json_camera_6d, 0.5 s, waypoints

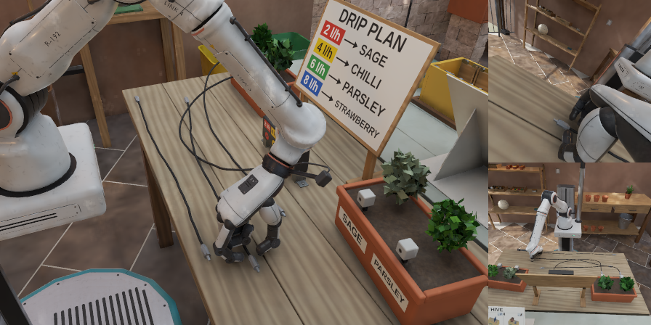R 13 200 869, 7 89 45, -92 23 -31, 12, tips 24 43 154, 24 91 156, 9 62 105, -14 57 93, -30 55 85. Base. Camera 683, 0 -81 -59
{"arm": {"position": [0.013, 0.200, 0.869], "rotation": [0.375, 0.399, -0.837, -0.924, 0.229, -0.306], "gripper": 0.012, "thumb": [0.024, 0.043, 0.154], "index": [0.024, 0.091, 0.156], "middle": [0.009, 0.062, 0.105], "ring": [-0.014, 0.057, 0.093], "little": [-0.030, 0.055, 0.085]}, "base": [0.000, 0.000, 0.000]}

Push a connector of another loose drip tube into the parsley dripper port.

{"arm": {"position": [0.015, 0.211, 0.872], "rotation": [0.366, 0.396, -0.842, -0.927, 0.228, -0.296], "gripper": 0.008, "thumb": [0.025, 0.047, 0.153], "index": [0.025, 0.087, 0.155], "middle": [0.009, 0.062, 0.102], "ring": [-0.014, 0.057, 0.091], "little": [-0.030, 0.056, 0.082]}, "base": [0.000, 0.000, 0.000]}
